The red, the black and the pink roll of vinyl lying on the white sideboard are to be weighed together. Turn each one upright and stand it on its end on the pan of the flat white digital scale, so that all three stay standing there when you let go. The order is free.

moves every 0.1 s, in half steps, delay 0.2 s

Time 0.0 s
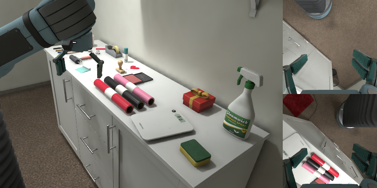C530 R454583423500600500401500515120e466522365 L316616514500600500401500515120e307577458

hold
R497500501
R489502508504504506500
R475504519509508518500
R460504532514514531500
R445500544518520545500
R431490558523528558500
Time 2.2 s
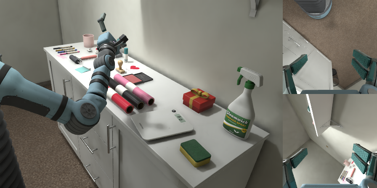C530 R475562496509468594540588526120e462597384 L316616514500600500401500515120e307577458

R487570522422486491500
R490546497424472465500
R498534481427464466500
R506530474433470487500
R509528469432482507500
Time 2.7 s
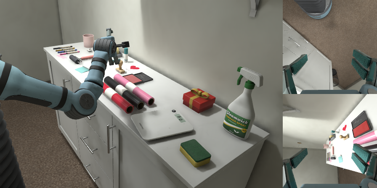C530 R473584505503534594523591466120e458596399 L316616514500600500401500515120e307577458

R505524462431496522500
R500524464430520537500
R502528474431552544500
R503532481437578538500
R499528484443584525500
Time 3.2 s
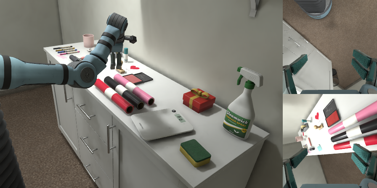C530 R474592497487580559508560420120e455579417 L316616514500600500401500515120e307577458

R495522482450580516500
R493512479457570506500
R489504477462562499500
R488498479470552497500
R489496481476542495500
